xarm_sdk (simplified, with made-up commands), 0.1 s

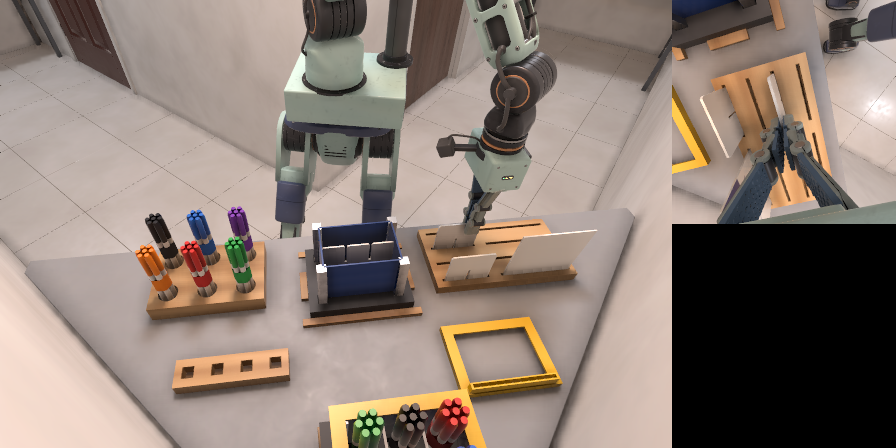R 352 304 85, 0 0 -100, -97 -25 0, 2. Base. Camera 887 119 625, -68 -9 -73, -13 99 0
arm.set_servo_cartesian([351.9, 304.1, 85.2, 179.9, 0.0, -75.8])
arm.set_gripper_position(10)
base.move(0.0, 0.0, 0.0)

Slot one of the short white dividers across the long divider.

arm.set_servo_cartesian([351.9, 304.1, 88.2, 180.0, 0.0, -75.7])
arm.set_gripper_position(0)
base.move(-0.1, 0.0, 0.0)
